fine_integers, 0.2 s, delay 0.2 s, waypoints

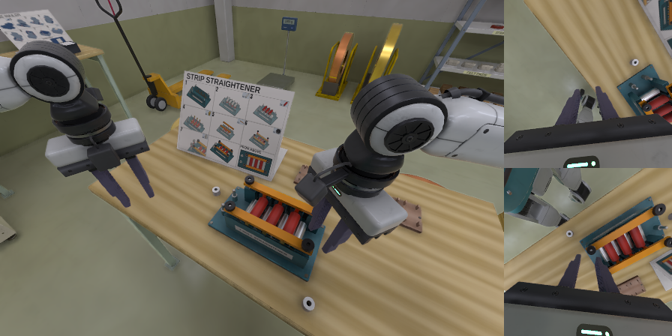R 330 -111 161, 0 0 -100, 90 44 0, 36. L 381 286 168, -1 0 -100, 60 -80 -1, 38. Base. Camera 150 8 517, 70 7 -72, 10 -100 0
33022,-11140,16054,16659,26572,-5,3590,38108,28608,16786,-29729,-10013,86,3830,0,0,0

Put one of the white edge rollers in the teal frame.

33030,-20787,17946,16652,26601,-55,3590,45505,22157,11607,-29685,-10030,-56,3830,-11,0,-3
